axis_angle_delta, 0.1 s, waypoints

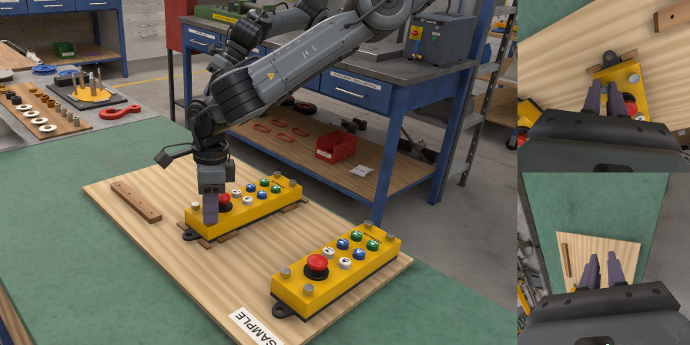R 431 -250 159, 54 0 -84, -78 -38 -49, 18. L 602 138 73, 0 0 -100, -35 -93 0, 16. Base. Camera 911 820 565, -46 -75 -47, -87 50 5

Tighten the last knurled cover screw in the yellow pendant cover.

right position: 0.0 0.0 0.0
left position: 0.0 0.0 0.0; rotation: 0.01 0.05 1.00 0.2; gripper: 2.6
base: 0.0 0.0 0.0
